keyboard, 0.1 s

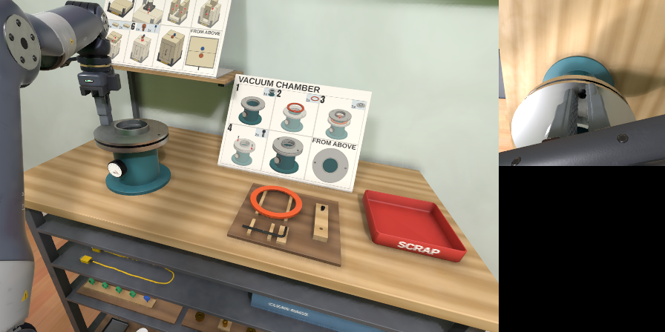R -353 243 639, 1 100 -1, -17 1 99, 14. Base. Camera 405, 4 48 88, 100 -8 0

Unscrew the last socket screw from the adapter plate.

> e12
